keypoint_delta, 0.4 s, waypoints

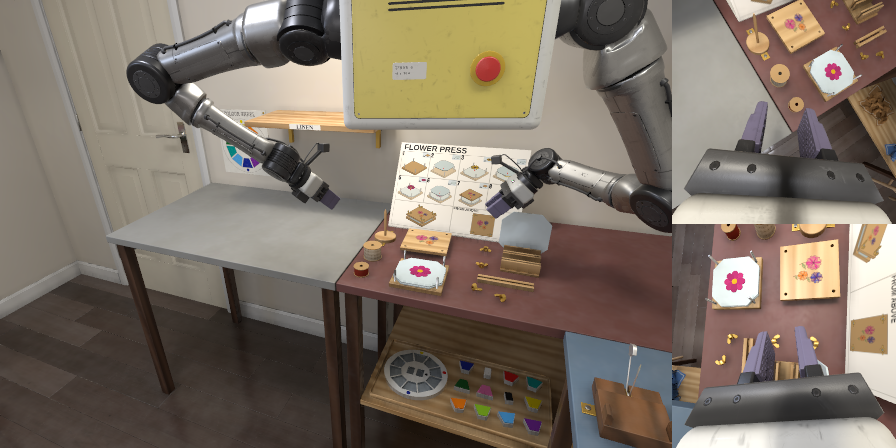R 419 467 1045, -68 72 14, 22 2 97, 28. L -39 405 1017, 62 71 33, 47 0 -88, 40. Base. Camera 633, -2 43 90, 100 5 0

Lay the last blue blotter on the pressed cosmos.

R612477528494495532517497534 L500500500 B500500500
